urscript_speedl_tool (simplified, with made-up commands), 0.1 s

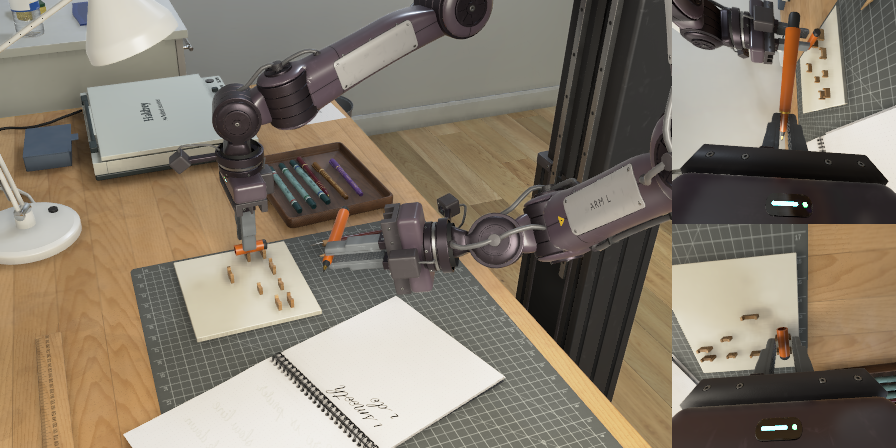R -139 634 965, 0 100 1, -34 0 94, 23. L 1 560 809, -96 23 18, 22 97 -4, 10. Base. Camera 1432, 0 53 85, 100 0 0

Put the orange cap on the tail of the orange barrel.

right: speedl(in_tool([0.004, -0.006, 0.024, 0.00, 0.00, 0.00]), a=5)
right: rq_move(202)
left: speedl(in_tool([0.000, 0.000, 0.000, 0.00, 0.00, 0.00]), a=5)
left: rq_move(254)
set_base([0.000, 0.000, 0.00])
